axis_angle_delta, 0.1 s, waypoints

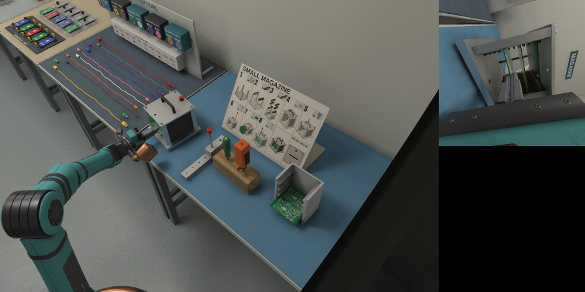R 760 320 70, 97 -25 0, 0 0 100, 0. Base. Camera 174 -600 1142, 47 45 -76, 61 -78 -8

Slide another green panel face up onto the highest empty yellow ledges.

position: 2.0 -0.6 -0.1; rotation: -0.03 -0.42 -0.91 0.6; gripper: 0.0
base: 0.0 0.0 0.0
